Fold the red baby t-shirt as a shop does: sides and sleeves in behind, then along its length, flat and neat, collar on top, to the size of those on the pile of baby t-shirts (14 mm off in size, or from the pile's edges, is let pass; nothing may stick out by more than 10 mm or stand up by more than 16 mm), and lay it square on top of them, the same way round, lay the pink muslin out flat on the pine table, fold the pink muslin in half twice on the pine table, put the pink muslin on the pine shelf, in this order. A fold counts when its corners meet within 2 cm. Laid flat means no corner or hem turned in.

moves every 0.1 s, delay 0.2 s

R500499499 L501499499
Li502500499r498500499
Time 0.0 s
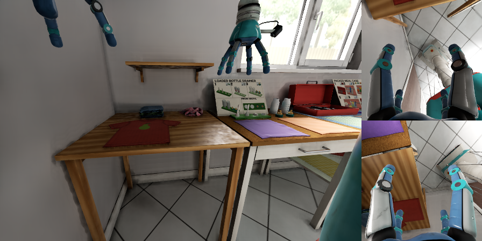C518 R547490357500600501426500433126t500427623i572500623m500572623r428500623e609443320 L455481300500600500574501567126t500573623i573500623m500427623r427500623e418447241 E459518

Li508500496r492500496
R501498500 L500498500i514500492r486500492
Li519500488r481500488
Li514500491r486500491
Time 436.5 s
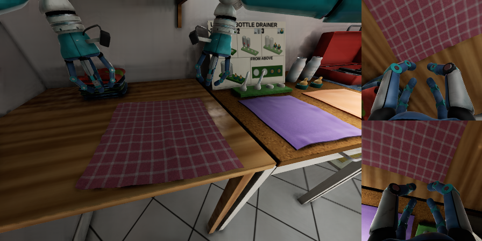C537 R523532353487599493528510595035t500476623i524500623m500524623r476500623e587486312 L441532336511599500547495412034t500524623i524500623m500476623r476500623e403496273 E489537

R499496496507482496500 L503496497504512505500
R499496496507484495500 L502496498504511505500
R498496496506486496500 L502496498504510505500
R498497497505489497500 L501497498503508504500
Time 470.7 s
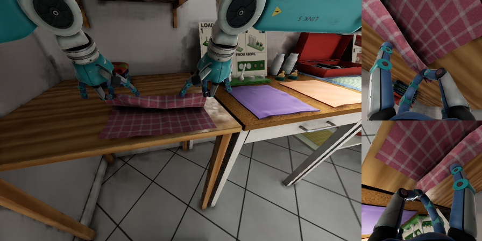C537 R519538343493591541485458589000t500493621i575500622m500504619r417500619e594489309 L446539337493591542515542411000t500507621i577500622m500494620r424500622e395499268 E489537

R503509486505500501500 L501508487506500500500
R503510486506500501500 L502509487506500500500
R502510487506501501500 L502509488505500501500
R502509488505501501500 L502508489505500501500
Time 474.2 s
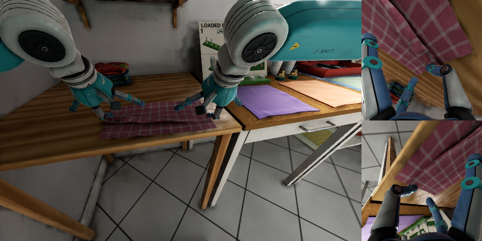C537 R521546333492589545486454588026t500481623i596500608m500520623r404500609e598496306 L447546329493589545514546412025t500518624i596500608m500480624r404500609e392505262 E489537

R497499504483500497500t500506499i498500502m500492498r501500501 L499498508483500498500t500494498i499500501m500508497r501500501
R498502504483500498500t500508497i495500504m500488495r503500503 L499501508483500497500t500501502i501500499m500499502r499500499
R498503504484500498500t500501501i501500499m500500501r498500498 L499503507484500497500t500499499i499500501m500503499r499500499
R499506502486499498500t500500501i503500497m500499500r498500498 L499505505486500498500t500502501i501500499m500498502r498500498
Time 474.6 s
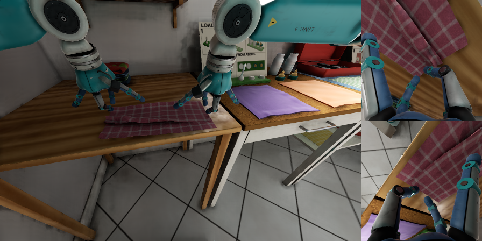C537 R520546334497598521484479596015t500485622i594500610m500514621r406500610e593493308 L446545332496598521516521404013t500513621i596500609m500487621r406500610e397500269 E489537

R500506501489499498500t500495503m500507504 L499504504489500499500t500501501
R500504501493500499500t500498501m500504502 L500503503493500499500
R500501500i502500498 L500502500496500499500
R500500499499500500500
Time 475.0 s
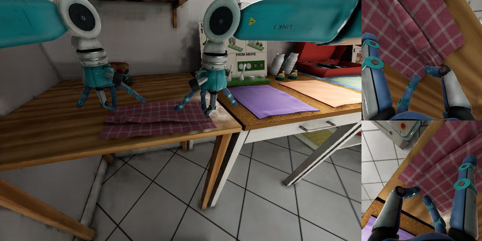C537 R519548335499600502483498599014t500485623i593500612m500513622r404500609e589493310 L446548334499600502516502401016t500515623i596500608m500485623r406500610e404497274 E489537

R500499499i502500498
Ri504500496
R500499500
R499501504 L500502498
R499503508 L499506498
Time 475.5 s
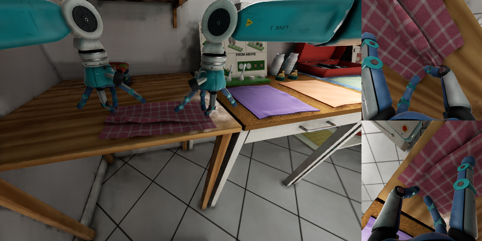C537 R519549335499600500483500599017t500485623i591500613m500515623r404500609e588493310 L446548334500600500516500401017t500515623i596500608m500485623r406500610e405497274 E489537

R499504507 L499509498
R500506502 L500508499
R501506499 L501506499
R501505499 L500505499
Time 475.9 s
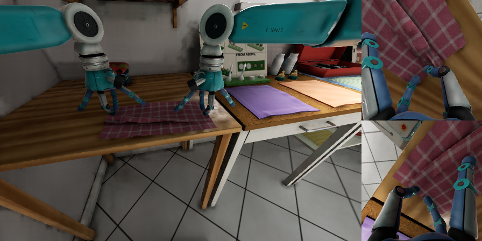C537 R519550337499600500483500599017t500485623i592500612m500515623r404500609e586493310 L445551334500600500516500401017t500515623i596500608m500485623r406500610e405498274 E489537

hold
L500500499
hold
hold
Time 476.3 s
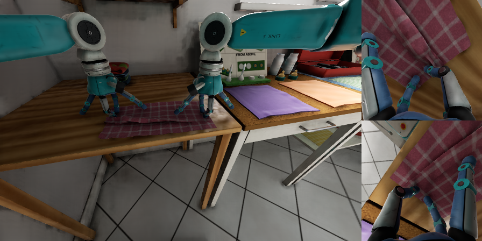C537 R519553337500600500483500599017t500485623i592500612m500515623r404500609e586494310 L445554334500600500516500401017t500515623i596500608m500485623r406500610e406500273 E489537

R500500499 L500499499
R500502499 L500500498
hold
L500499499
R500500500
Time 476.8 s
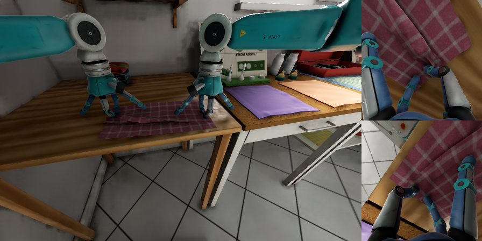C537 R519554337500600500483500599017t500485623i592500612m500515623r404500609e586495310 L446554334500600500516500401017t500515623i596500608m500485623r406500610e406500273 E489537

Rt500499501
hold
L500500500
R500500499t500499501 L500500499t500501500
R500500497 L501500497
R501500496t500494501m500504501 L501500495t500505500m500496500
R501500495t500493501 L501500493t500508500m500493500
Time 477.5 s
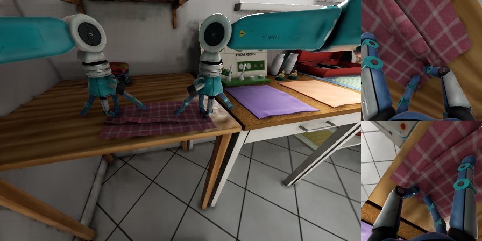C537 R519554338499600500483500599016t500485623i592500612m500515623r404500609e586495310 L446554334500600500516500401016t500515623i596500608m500485623r406500610e406500273 E489537

R501500494t500492501m500504500 L501500492t500508501m500494500
R501500494t500489501m500508500 L501500492t500513500m500488500
R502500494m500507500 L501499492t500511501m500491500
R502500494t500486500m500509500 L501499493t500517500m500484500
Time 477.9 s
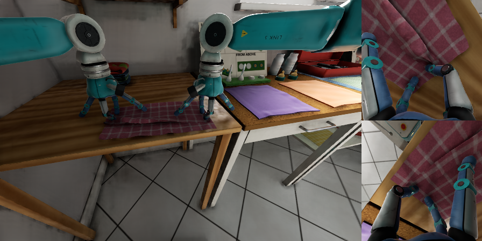C537 R519553336499600500483500599022t500482623i592500612m500517623r404500609e587495309 L446554332500600500516500401026t500520622i596500608m500480623r406500610e405501272 E489537

R501500494m500505500 L501499494
Rt500487500m500507501 L500500495t500517499m500483499
Rt500490500m500506500 Lm500486499
Rm500506500 L500499499t500508500
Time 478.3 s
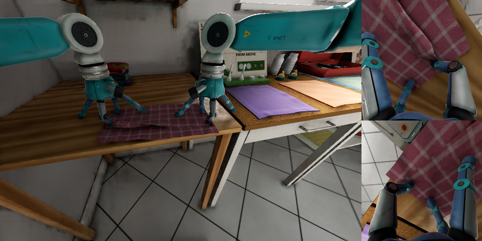C537 R520554334499600500483500599043t500470623i592500612m500526623r404500609e588495309 L447554329500600500516500401055t500535622i596500608m500467623r406500610e403502271 E489537

Rm500501500 Lt500497501i499500501m500505500r499500499
Rt500505500i503500497m500492499r501500501 Lt500487500i496500503m500518499r501500501
Rt500511498i501500499m500484495r505500504 Lt500481497i495500504m500526495r504500503
Rt500515497i498500502m500480493 Lt500485497i495500504r506500504
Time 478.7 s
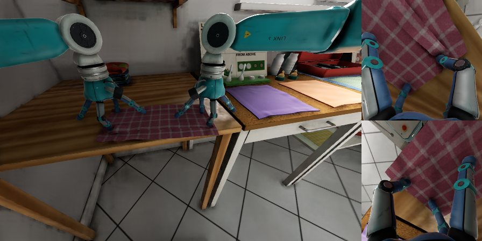C537 R520554334499600500483500599053t500463622i592500612m500529622r404500609e588495309 L446555328500600500516500401075t500546622i596500608m500457622r406500610e403502270 E489537

Ri496500503m500486494r505500504 Lt500489498i495500504m500513497r506500504
Rt500496503i506500494m500515505r496500497 Lt500508503i504500497m500484505r494500495
Ri507500494
Rm500518505 Lm500484504
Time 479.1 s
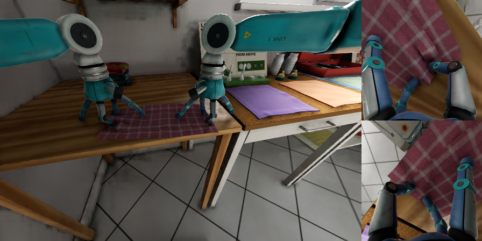C537 R520554334500600500483500599022t500476620i589500614m500511617r409500612e588495309 L446555328500600500516500401032t500527620i591500613m500481618r412500615e403502270 E489537

Lt500505501m500492501
Rt500496501 Lt500504501m500494501
Rm500503501 Lm500494501
Rt500496501
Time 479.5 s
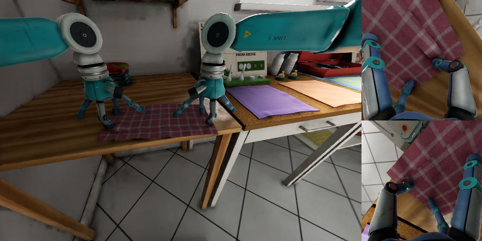C537 R520554334499600500483500599045t500471623i596500609m500529623r404500609e588495309 L446554328500600500516500401056t500536623i596500609m500466623r404500609e403502271 E489537

Rt500496501 Lm500495500
Rm500502500 Lm500495500
Rm500503500 Lm500495500
R501500499499500499500t500496500
